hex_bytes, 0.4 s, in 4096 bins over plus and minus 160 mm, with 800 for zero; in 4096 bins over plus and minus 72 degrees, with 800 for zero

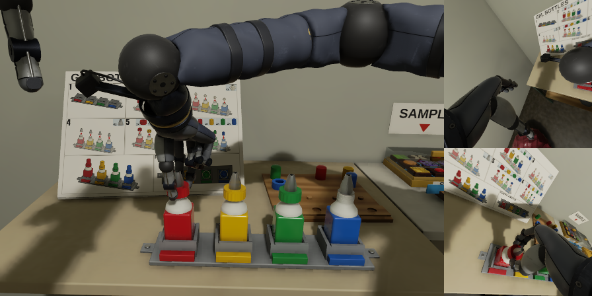R -67 230 507, -1 100 1, 27 0 96, 28, tips 14 25 124, 24 68 125, 6 68 125, -10 42 56, -22 42 51. L -179 28 284, 0 100 0, 75 0 -66, 96, tips 15 12 123, 21 -106 124, 4 -106 125, -13 -107 122, -28 -104 102. Base. Camera 351, 1 31 95, 100 -2 0

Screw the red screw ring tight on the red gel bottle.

80A7FC8057FE7FC822DC28137F3808800800800800800800800800800800800800800800800800800800000800800800800800800800800800800800800800800800800800800
